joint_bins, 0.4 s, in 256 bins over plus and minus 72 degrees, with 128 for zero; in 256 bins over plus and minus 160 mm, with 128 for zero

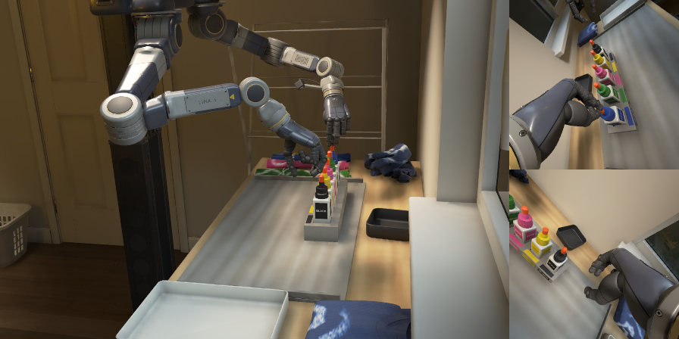R joints 85 58 -95 106 54 -58 8, 460 -299 226, 0 0 -100, 97 26 0, 30, tips 15 24 124, 23 69 125, 7 70 125, -10 40 66, -21 39 60. L joints 44 65 -95 82 91 -53 -44, 493 88 191, 0 -1 -100, -26 97 -1, 0, tips 15 -42 124, 25 -50 125, 6 -50 123, -10 -41 60, -22 -40 54. Torso joints 734. Base. Camera 652 -1602 674, -22 92 -32, 97 22 -5

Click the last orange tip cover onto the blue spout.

129 128 128 129 128 128 128 79 128 128 128 128 128 128 128 128 128 128 128 128 128 128 128 132 132 129 137 126 126 138 0 128 136 130 130 121 130 128 126 128 128 128 128 128 129 129 128 128 128 128
